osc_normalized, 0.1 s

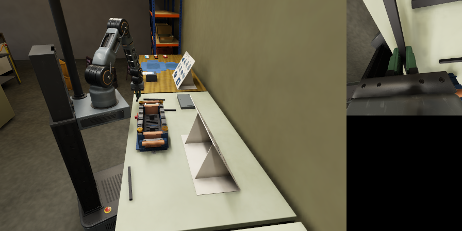R 348 232 75, 0 0 -100, 88 -47 0, 12. Base. Camera -77 -1053 682, 43 74 -51, 87 -49 2

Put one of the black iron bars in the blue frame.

[-0.008, -0.095, 0.066, -0.002, 0.003, -0.113, 1.00, 0.000, 0.000, 0.000]
